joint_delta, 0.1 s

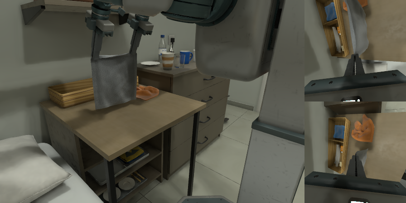R joints 91 23 -82 120 -111 99 4, 580 -39 1043, 42 0 -91, -91 0 -42, 3. L joints 103 42 -97 128 74 -84 -3, 579 173 1044, 42 0 -91, -91 0 -42, 5. Torso joints 714. Base. Camera -176 597 1160, 65 -67 -37, -72 -70 -1

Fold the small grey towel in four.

R489502491488482489489502 L490497487488481513495501 T501 B500500500
